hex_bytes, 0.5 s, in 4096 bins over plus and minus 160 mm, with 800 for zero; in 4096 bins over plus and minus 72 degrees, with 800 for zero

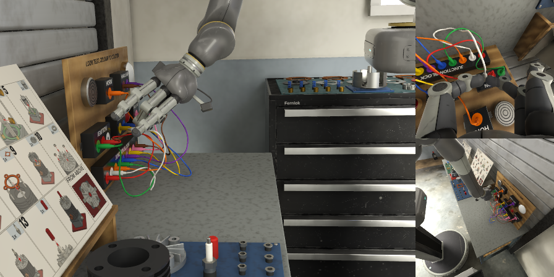R -166 236 1064, -66 72 -22, -8 -36 -93, 2, tips 0 -14 159, 30 102 174, 0 12 162, -30 95 176. Base. Camera 411, -1 24 97, 100 3 0

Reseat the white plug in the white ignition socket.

7A67FD8618087F1818FFF800800800800800800800800800800800800800800800
